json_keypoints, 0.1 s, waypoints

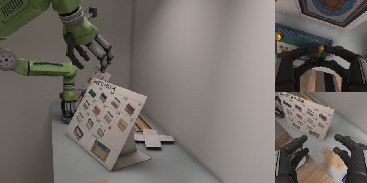R 553 -200 400, 33 52 -79, 84 -54 0, 63, tips 18 -40 147, 18 40 147, -18 40 147, -18 -40 147. L 387 384 32, 0 0 -100, 49 -87 0, 10, tips 19 13 130, 18 -14 130, -18 -6 130, -18 6 130. Base. Camera 604 -985 496, 10 97 -22, 99 -9 6
{"right": {"points": [513.9, -261.6, 494.8, 517.9, -177.3, 399.9, 588.1, -222.1, 399.6], "thumb": [18.4, -39.7, 146.5], "index": [18.4, 39.6, 146.8], "middle": [-18.4, 39.7, 146.6], "ring": [-18.4, -39.9, 146.7]}, "left": {"points": [386.5, 383.8, 152.0, 394.2, 370.5, 32.0, 379.4, 397.0, 32.0], "thumb": [19.0, 12.8, 130.4], "index": [18.4, -13.5, 130.2], "middle": [-18.4, -5.8, 129.6], "ring": [-18.4, 5.8, 129.6]}, "base": [0.0, 0.0, 0.000]}

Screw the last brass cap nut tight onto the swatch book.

{"right": {"points": [513.6, -261.2, 495.2, 517.3, -176.6, 400.4, 587.7, -221.3, 400.0], "thumb": [18.4, -39.9, 146.5], "index": [18.4, 40.4, 146.7], "middle": [-18.4, 39.3, 146.2], "ring": [-18.4, -39.3, 146.9]}, "left": {"points": [384.3, 391.0, 151.7, 385.3, 380.9, 31.7, 383.4, 400.8, 31.7], "thumb": [18.9, 6.7, 127.2], "index": [18.4, -3.5, 125.2], "middle": [-18.4, 2.0, 125.3], "ring": [-18.4, -2.0, 125.3]}, "base": [0.3, -0.1, 0.000]}
